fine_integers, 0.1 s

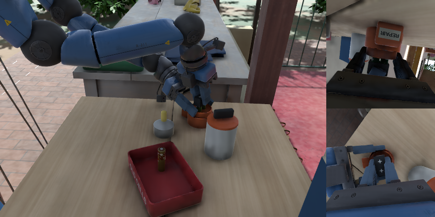R 677 -129 84, 28 22 -94, 63 -78 0, 23. L 678 -127 53, 54 -75 -39, 81 59 0, 65. Base. Camera 466 -805 457, 12 85 -51, 99 -14 1
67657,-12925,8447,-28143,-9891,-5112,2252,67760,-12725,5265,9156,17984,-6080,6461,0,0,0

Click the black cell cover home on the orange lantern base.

67819,-13028,6960,-28143,-9880,-5093,0,67518,-12789,4164,9262,18163,-6035,5482,-14,6,2
